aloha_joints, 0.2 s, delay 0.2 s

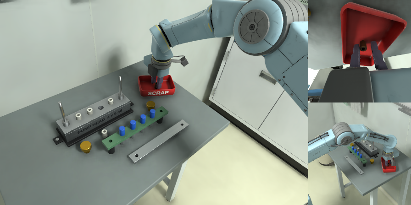R joints 14 66 9 59 -27 65 -106, 724 -113 27, 0 0 -100, 99 -10 0, 25. Torso joints 529. Camera 297 335 527, 50 -52 -69, -65 -75 8
[0.237, 1.152, 0.154, 1.033, -0.479, 1.132, -1.850, 0.34, 0.529]

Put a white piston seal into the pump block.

[0.240, 1.071, 0.157, 1.094, -0.481, 1.158, -1.855, 0.34, 0.530]
